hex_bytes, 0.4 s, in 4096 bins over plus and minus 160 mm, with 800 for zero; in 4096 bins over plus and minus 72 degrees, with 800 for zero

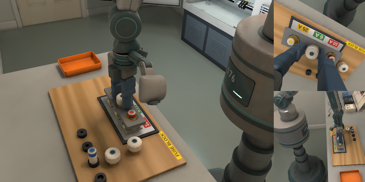R -29 490 598, 0 100 0, 56 0 -83, 43. Camera 566, 0 60 80, 100 0 0

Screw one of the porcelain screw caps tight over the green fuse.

8BB7A98008027F72CD86A
